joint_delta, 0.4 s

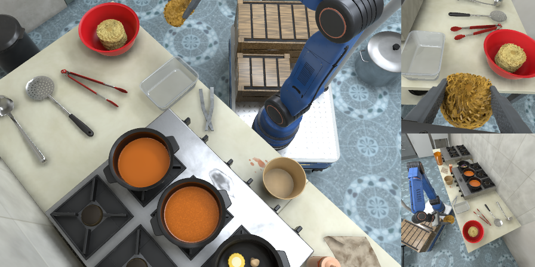R joints 141 -6 112 46 78 78, 27 -513 886, 44 -55 -71, -78 -62 1, 74. Camera 858 -416 1832, -35 -1 -94, -2 100 0

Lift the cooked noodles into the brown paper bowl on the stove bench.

R456468519496508511498
